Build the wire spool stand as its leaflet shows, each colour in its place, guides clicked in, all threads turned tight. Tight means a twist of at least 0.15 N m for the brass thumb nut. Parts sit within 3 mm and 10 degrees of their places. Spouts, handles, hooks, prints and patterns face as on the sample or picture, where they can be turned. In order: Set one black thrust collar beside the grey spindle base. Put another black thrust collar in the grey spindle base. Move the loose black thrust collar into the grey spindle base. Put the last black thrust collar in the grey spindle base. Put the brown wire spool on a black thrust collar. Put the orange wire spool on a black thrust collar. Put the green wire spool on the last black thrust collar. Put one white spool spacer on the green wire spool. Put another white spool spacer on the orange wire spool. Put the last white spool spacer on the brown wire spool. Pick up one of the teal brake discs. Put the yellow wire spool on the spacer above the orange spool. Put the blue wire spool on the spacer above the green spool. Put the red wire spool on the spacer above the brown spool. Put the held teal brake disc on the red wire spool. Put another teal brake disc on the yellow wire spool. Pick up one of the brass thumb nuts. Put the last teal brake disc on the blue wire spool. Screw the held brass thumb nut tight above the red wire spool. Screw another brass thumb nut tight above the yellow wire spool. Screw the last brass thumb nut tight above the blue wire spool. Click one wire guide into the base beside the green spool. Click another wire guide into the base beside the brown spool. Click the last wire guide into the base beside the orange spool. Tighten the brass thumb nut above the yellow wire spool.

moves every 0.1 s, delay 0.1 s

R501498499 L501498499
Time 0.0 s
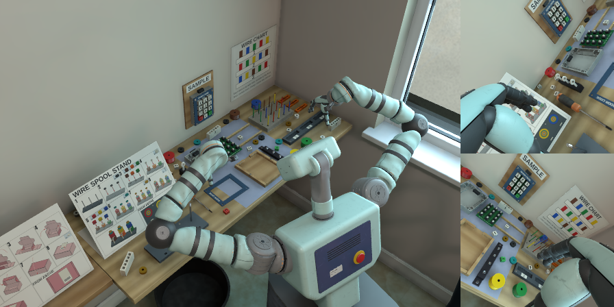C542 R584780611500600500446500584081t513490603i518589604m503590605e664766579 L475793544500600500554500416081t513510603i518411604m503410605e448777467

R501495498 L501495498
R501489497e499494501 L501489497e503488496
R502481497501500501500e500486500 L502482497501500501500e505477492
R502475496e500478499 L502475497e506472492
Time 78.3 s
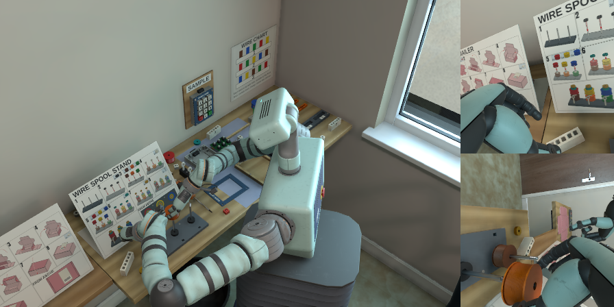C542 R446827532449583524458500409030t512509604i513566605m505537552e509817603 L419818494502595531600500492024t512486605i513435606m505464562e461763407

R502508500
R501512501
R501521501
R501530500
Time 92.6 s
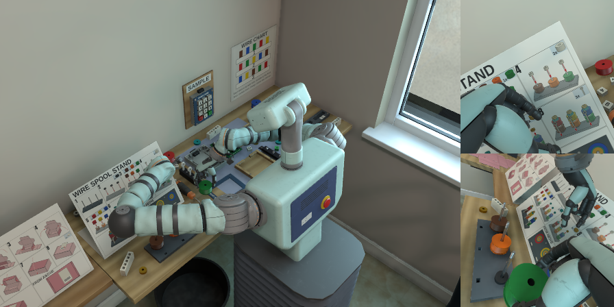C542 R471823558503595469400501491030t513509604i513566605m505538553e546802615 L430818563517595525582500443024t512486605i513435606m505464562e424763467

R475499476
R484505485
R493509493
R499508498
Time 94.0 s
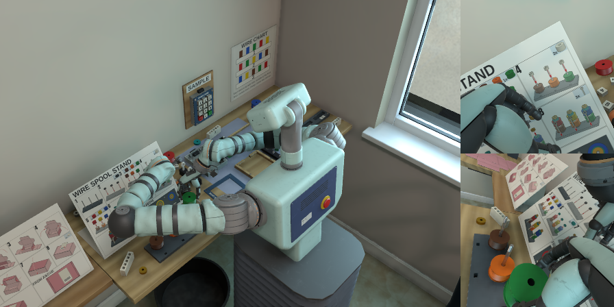C542 R460826549503595469400500491030t513509604i513566605m505538553e539804608 L430818563517595525582500443024t512486605i513435606m505464562e424763467

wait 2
R501500500
R501502500
R501503500
R502503500
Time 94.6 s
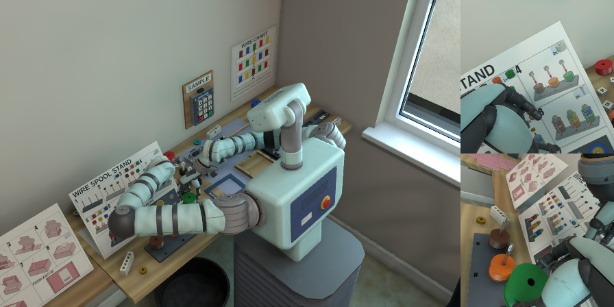C542 R460827549503595469400500491030t513509604i513566605m505538553e539805608 L430818563517595525582500443024t512486605i513435606m505464562e424763467

R502502500
R501502500
hold
hold
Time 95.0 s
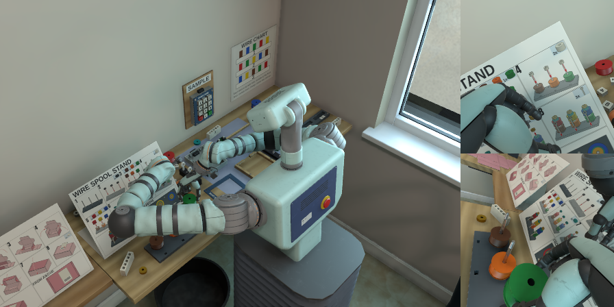C542 R460829549503595469400500491030t513509604i513566605m505538553e540805608 L430818563517595525582500443024t512486605i513435606m505464562e424763467

hold
R502504500
R502511500
R501521500
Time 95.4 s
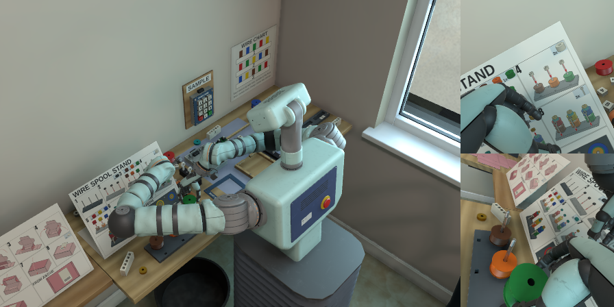C542 R460831549503595469400500491030t513509604i513566605m505538553e541807607 L430818563517595525582500443024t512486605i513435606m505464562e424763467

R501529500
R502532500
R502532500
R502524500
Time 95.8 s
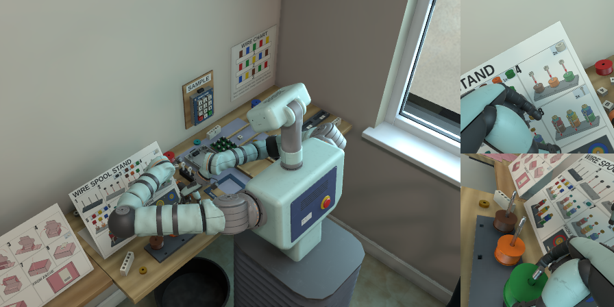C542 R460846549503595469400500491030t513509604i513566605m505538553e544814604 L430818563517595525582500443024t512486605i513435606m505464562e424763467

R502514500t501509499i500492499
R501507500t500503500i500497500
R501502500t500499500i500501500
Rt500499500
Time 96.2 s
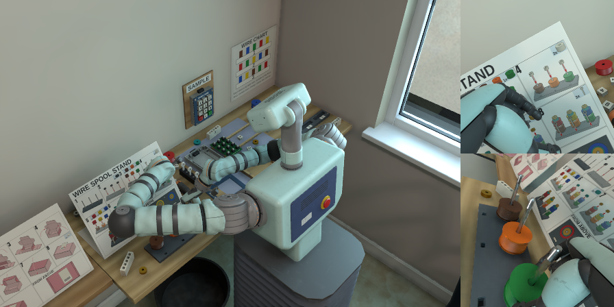C542 R460851549503595469400500491032t512508604i513567605m505538553e546816602 L430818563517595525582500443024t512486605i513435606m505464562e424763467

Rt500498500i500502500
Rt500498500i500502500
Rt500495500i500507500m500500501
Rt500496500m500499504
Rt500498500m500498506
Rm500499506
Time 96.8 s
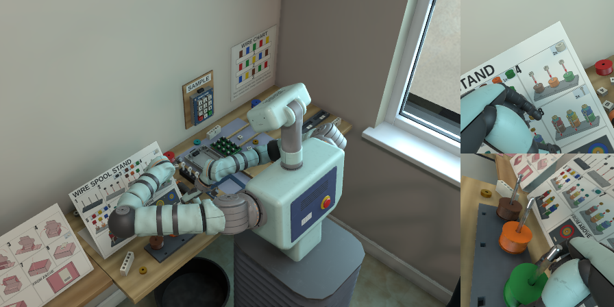C542 R460851549503595469400500491040t512503604i513574605m505537556e546816603 L430818563517595525582500443024t512486605i513435606m505464562e424763467

R501494500m500500505
R502488500t501502500i500498500
R504478503500501500500t500508500i500492500m500500502
R507468507500503500500t500512500i500488500
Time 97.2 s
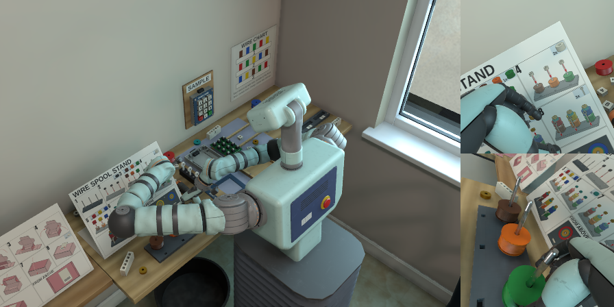C542 R461847549503595469400500491038t513504604i513574605m505536562e545814604 L430818563517595525582500443024t512486605i513435606m505464562e424763467

R513471516500507500500t500502500i500497500
R520481525500511500500t500506500i500494500m500500499
R526491534500514500500t500501500i500497500m500501500e532504517
R531497539500516500500t500503500
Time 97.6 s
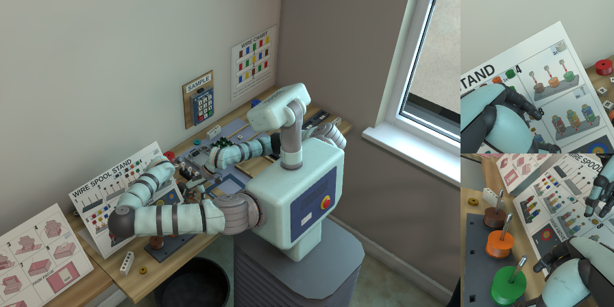C542 R467837558499595469400500505026t513512605i513565605m505536562e553812612 L430818563518595525582500443024t512486605i513435606m505464562e424763467

R533500542500517500500i500498500m500500501
R532501542500518500500t500505499i500494499m500500499
R532500542500518500500t500500499i499500500m500499500
R532500542500517499500t500501500i500502500
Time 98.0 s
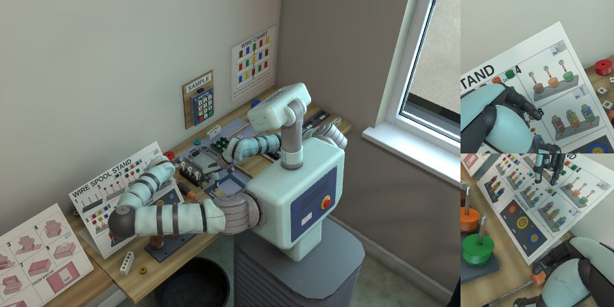C542 R480837576490595470405499531020t513516604i513560605m505537562e573813618 L430818563517595525582500443024t512486605i513435606m505464562e424763467

R532501542500517499500m500500501
R532501541500518500500i500501500
R532501541500518500500
R532501541501518499500
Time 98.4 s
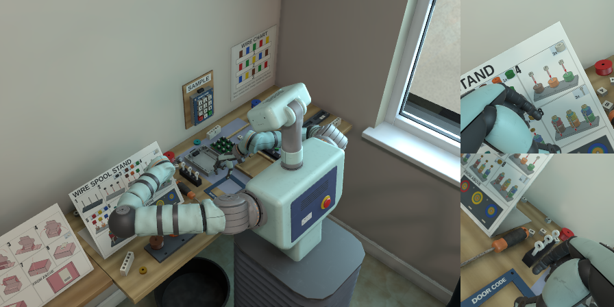C542 R494838595482595474416500555022t513515604i513563605m505536562e592810621 L430818563517595525582500443024t512486605i513435606m505464562e424763467

R532500541501518499500
R532500542500518500500
R531501541500517500500
R531500541501517500500
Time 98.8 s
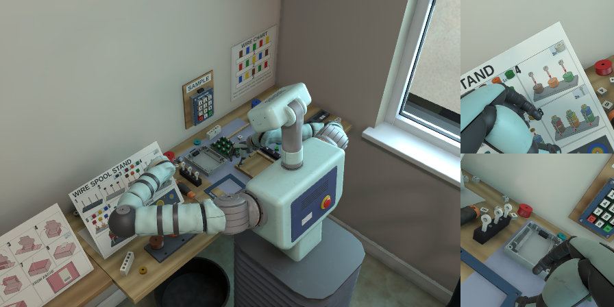C542 R508838614476595479434500575022t513515604i513563605m505536562e608804620 L431818563517595525582500443024t512486605i513435606m505464562e424763467

R531500541501518500500
R531500540500518499500
R531500540500518499500
R531500541501518500500
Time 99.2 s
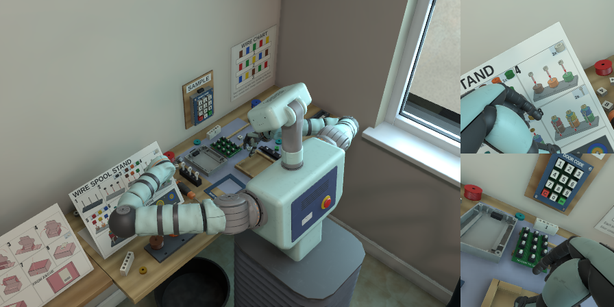C542 R521839633472595486457501590022t513515604i513563605m505536562e620797619 L431818563517595525582500443024t512486605i513435606m505464562e424763467

R531500541501518500500
R531500541500518500500
R531500540500518500500
R531500540501518499500
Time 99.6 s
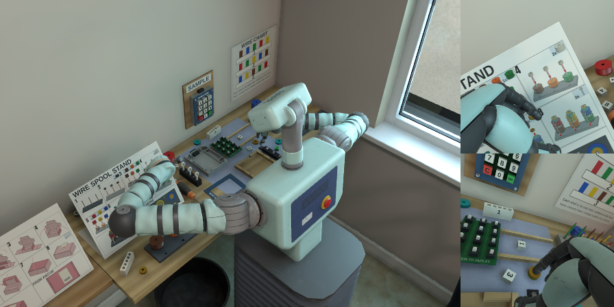C542 R535839652469595494483501599022t513515604i513563605m505536562e626792617 L431818563517595525582500443024t512486605i513435606m505464562e424763467

R531500540501518499500
R530500540500518500500
R530500540500518500500
R530500540501518499500
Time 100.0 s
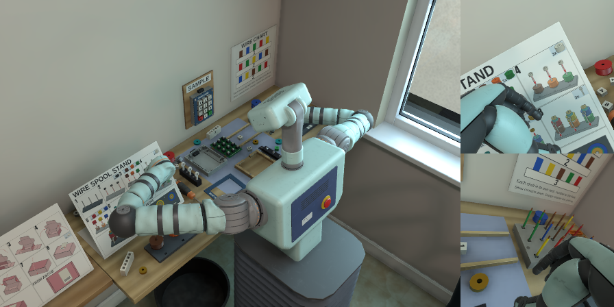C542 R548840670469595502510501599022t513515604i513563605m505536562e628790616 L431818563517595525582500443024t512486605i513435606m505464562e424763467

R530499541501518499500e495499504
R530499540501517500500e492501505
R530500540501518500500e489503506
R530500540500518499500
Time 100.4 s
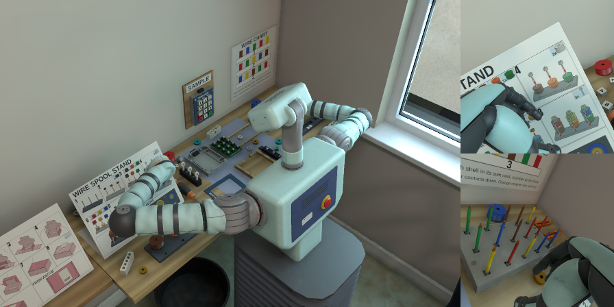C542 R562840689471595511536500593022t513515604i513563605m505536562e625789618 L431818563517595525582500443024t512486605i513435606m505464562e424763467

R530500540500518499500
R529500540501518500500
R526504536501516500500
R522510530501513499500
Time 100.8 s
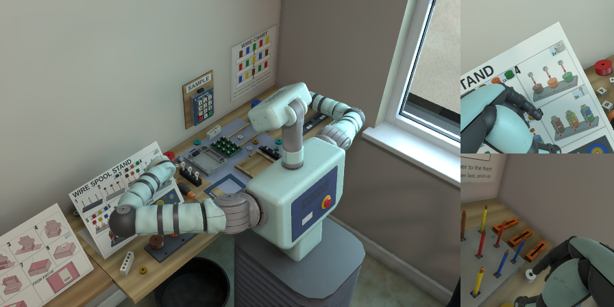C542 R575841708475595518560501580022t513515604i513563605m505536562e617792622 L431818563517595525582500443024t512486605i513435606m505464562e424763467

R515520521501510499500
R509529512500506499500
R503526505500503499500
R500518500
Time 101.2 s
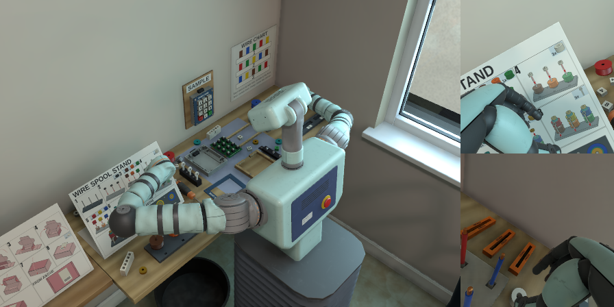C542 R582851716478595521570501571022t513515604i513563605m505537562e608797624 L431818563517595525582500443024t512486605i513435606m505464562e424763467

R499509498501500500500
hold
hold
hold
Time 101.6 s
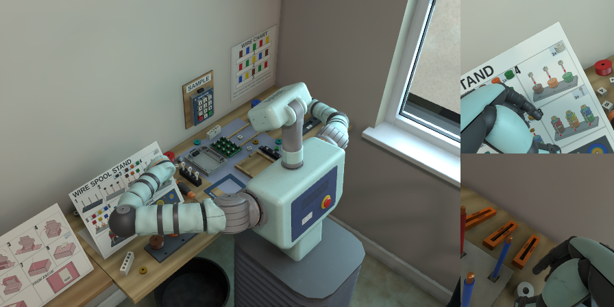C542 R582855717478595522570500571022t513515604i513563605m505536562e607798624 L431818563517595525582500443024t512486605i513435606m505464562e424763467

hold
hold
R499498498
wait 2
R500501498t500501500i500499500
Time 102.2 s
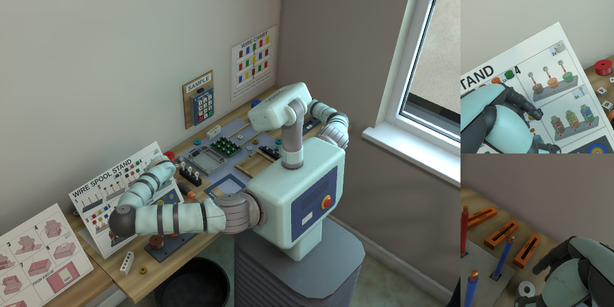C542 R581855716478595522570500571022t513515604i513563605m505537562e607798624 L431818563517595525582500443024t512486605i513435606m505464562e424763467

R500505498t500503500i500498500
R501507498t500507499i500494499m500500498
R500506498t500504500i500496500m500501500
R500504498t500504500i500496500m500500501
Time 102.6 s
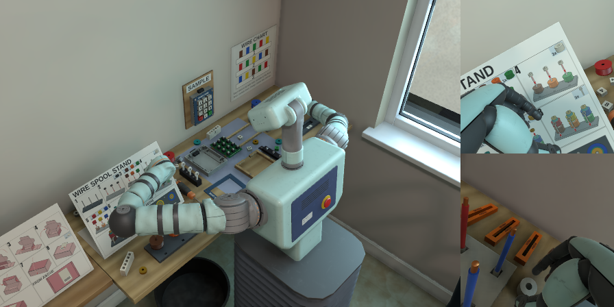C542 R581858716478595522570500571016t513520604i513559605m505537561e606800623 L431818563517595525582500443024t512486605i513435606m505464562e424763467

R500501499i500497501m500500501
R500499499t500503500i500496500
Rt500503500i500495500
Rt500504500i500495500
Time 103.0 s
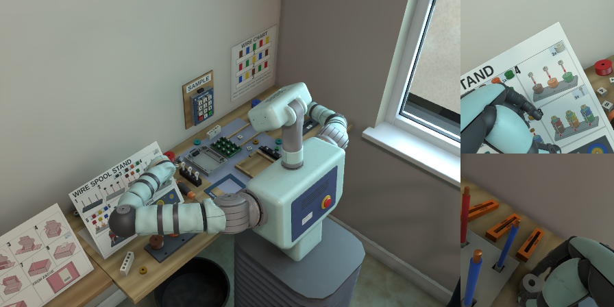C542 R581859716478595522570500571011t513522604i513556605m505537562e605800623 L431818563517595525582500443024t512486605i513435606m505464562e424763467

Rt500501500i500498500
Rt500505499i501494498m500500499
Rt500509497i501490496m500500497
R500497499t500510497
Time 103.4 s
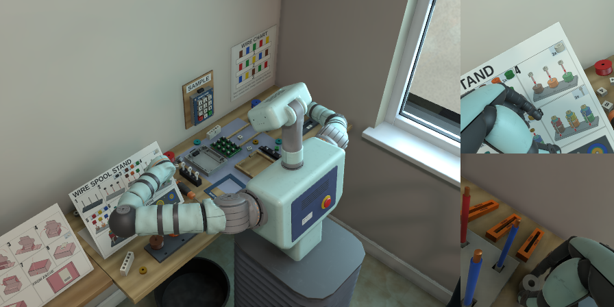C542 R581859716478595522570500571010t513523605i513554605m505537562e605800623 L431818563517595525582500443024t512486605i513435606m505464562e424763467

R500492499t501512497i502490497m500500497
R500485498m500500497
R499473496500499500500
R497462493500498500500t501510497m500500497
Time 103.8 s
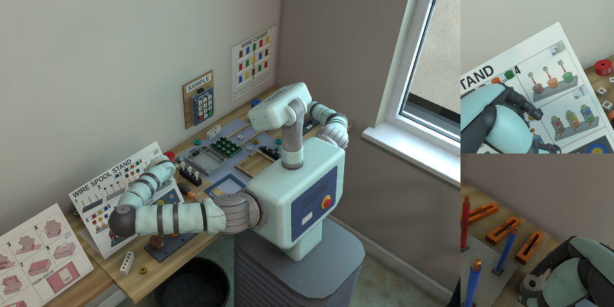C542 R581855716478595522570500571009t513524604i514554605m505537558e608798623 L431818563517595525582500443024t512486605i513435606m505464562e424763467

R492457487500496500500t501509498i501491498e520481500
R486458479500493500500t501510497i501490497m500500498
R480468470500489500500m500500498
R474478463499487500500m500500498
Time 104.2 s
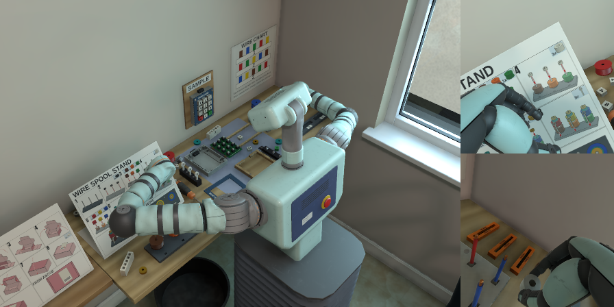C542 R576838709477595521564499577008t513524604i514554605m505537555e619790622 L431818563517595525582500443024t512486605i513435606m505464562e424763467

R471487459499486500500
R470493457499485501500
R470496457499484501500m500501499
R470496457500484500500
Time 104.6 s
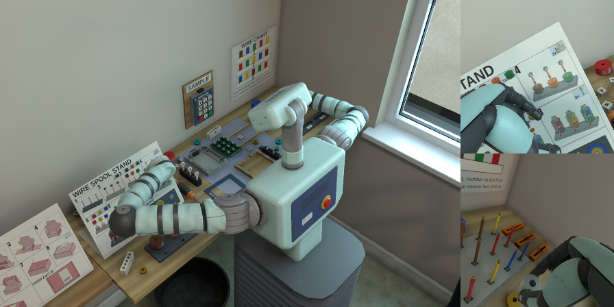C542 R564833691473595515546499589009t513524604i513554605m505537554e626787619 L431818563517595525582500443024t512486605i513435606m505464562e424763467

R470496457499484500500
R470496457499485501500
R469496457499485501500e501500500
R469496457499484500500
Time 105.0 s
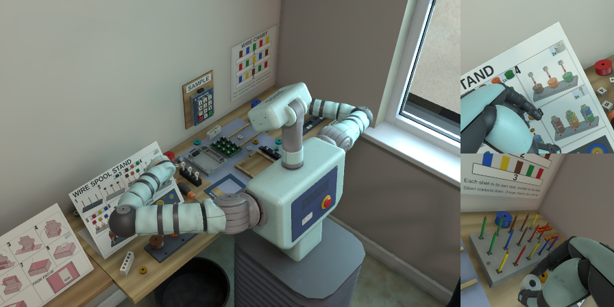C542 R550832673470595508524499597009t513524604i513554605m505538553e627787618 L431818563517595525582500443024t512486605i513435606m505464562e424763467

R470496457499484500500
R470496457499484501500
R469496457500484501500
R469495457500485500500
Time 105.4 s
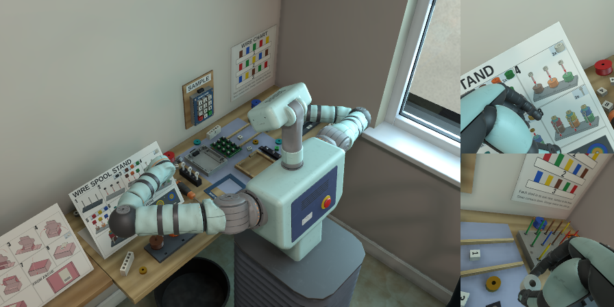C542 R537831654469595501501500600009t513524604i513554605m505538553e624790619 L431818563517595525582500443024t512486605i513435606m505464562e424763467

R469495457499485500500
R469496458499484501500
R469496458499484501500
R470495457499485500500
